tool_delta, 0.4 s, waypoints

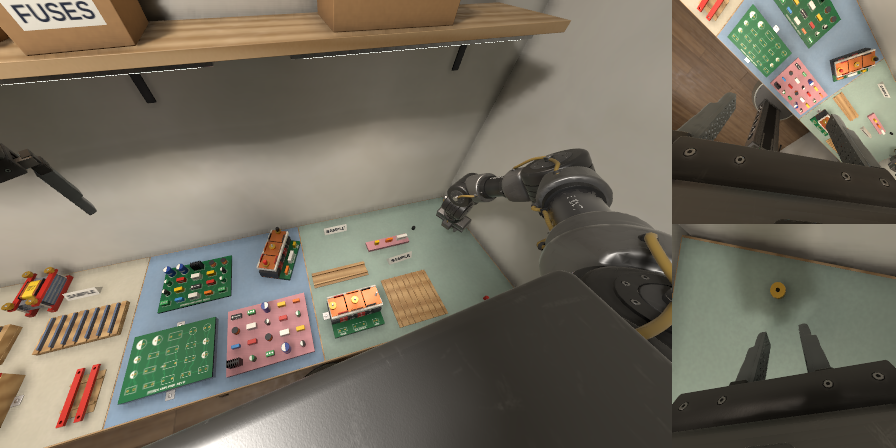R 470 730 561, 34 90 28, 65 0 -76, 36. L -400 237 173, 0 100 0, 64 0 77, 110. Base. Head -20 52. Camera 796, 0 79 62, 100 0 0

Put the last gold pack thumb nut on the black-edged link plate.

R552500540507507489500 L500500500 B500500500
